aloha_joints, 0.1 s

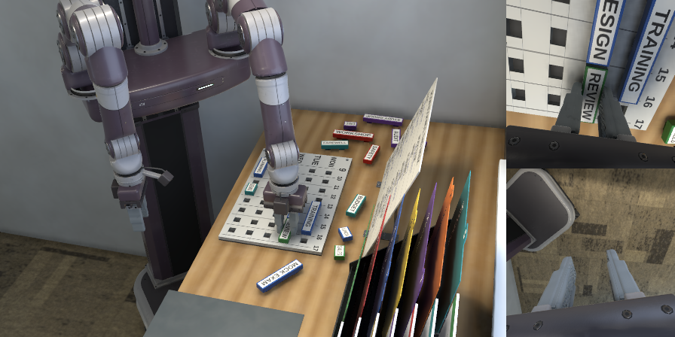R joints 0 43 24 123 0 -10 116, 317 -188 77, 0 0 -100, 90 -43 0, 42. L joints -8 55 34 76 -1 16 -33, 454 135 16, 0 0 -100, 67 75 0, 24. Torso joints 819. Base. Camera 1584 -374 1106, -75 29 -59, 41 91 -8
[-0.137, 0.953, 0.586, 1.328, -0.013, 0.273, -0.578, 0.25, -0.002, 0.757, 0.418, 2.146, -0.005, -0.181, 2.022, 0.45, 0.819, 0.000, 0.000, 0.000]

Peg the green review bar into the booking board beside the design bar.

[-0.138, 0.956, 0.587, 1.326, -0.014, 0.271, -0.576, 0.37, -0.002, 0.756, 0.417, 2.146, -0.005, -0.180, 2.022, 0.45, 0.819, 0.000, 0.000, 0.000]
